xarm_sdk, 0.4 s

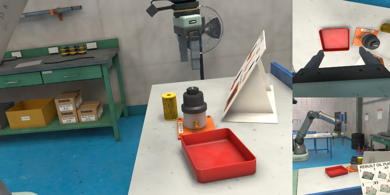R 437 -417 1142, -1 0 -100, 97 22 0, 100. Base. Camera -326 -389 1315, 94 13 -33, 9 -99 -13
arm.set_servo_cartesian([436.9, -416.9, 1141.8, -179.7, -0.3, 103.0])
arm.set_gripper_position(773)
base.move(0.0, 0.0, 0.0)

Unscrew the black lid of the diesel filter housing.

arm.set_servo_cartesian([532.9, -421.9, 1104.1, -179.8, 0.0, 75.5])
base.move(-0.2, 0.0, 0.0)
